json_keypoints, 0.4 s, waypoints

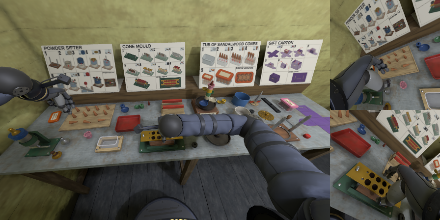R 438 -27 85, 0 0 -100, 100 2 0, 69, tips 15 5 124, 24 88 125, 6 89 125, -10 41 59, -22 40 53. L 521 378 209, 0 0 -100, -95 -32 0, 22, tips 15 -29 124, 24 -65 126, 6 -66 125, -10 -40 66, -21 -39 59. Base. Camera 132 -7 550, 71 -7 -70, -10 -100 0
{"right": {"points": [438.1, -26.6, 204.8, 394.2, -27.5, 84.6, 482.7, -25.7, 84.9], "thumb": [14.6, 4.7, 124.2], "index": [24.0, 88.1, 125.2], "middle": [6.2, 88.6, 124.9], "ring": [-9.7, 41.4, 58.7], "little": [-21.5, 40.1, 53.2]}, "left": {"points": [520.7, 378.4, 328.9, 501.5, 371.4, 208.8, 541.1, 385.1, 209.0], "thumb": [14.7, -28.6, 124.1], "index": [23.9, -65.3, 125.6], "middle": [6.2, -65.9, 125.4], "ring": [-9.9, -40.0, 66.0], "little": [-21.0, -38.9, 59.5]}, "base": [0.0, 0.0, 0.000]}

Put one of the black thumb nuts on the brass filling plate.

{"right": {"points": [423.7, -82.7, 222.8, 384.5, -100.0, 102.6, 463.7, -64.8, 102.9], "thumb": [15.3, 5.2, 124.2], "middle": [6.2, 87.8, 124.9], "ring": [-9.7, 40.3, 64.8], "little": [-21.2, 39.0, 58.4]}, "left": {"points": [520.5, 377.6, 329.3, 501.1, 370.8, 209.2, 541.1, 384.5, 209.5], "thumb": [14.8, -29.0, 123.9], "index": [24.1, -65.8, 125.7], "middle": [6.1, -65.8, 125.3], "ring": [-9.9, -39.9, 65.9], "little": [-20.7, -38.8, 59.5]}}
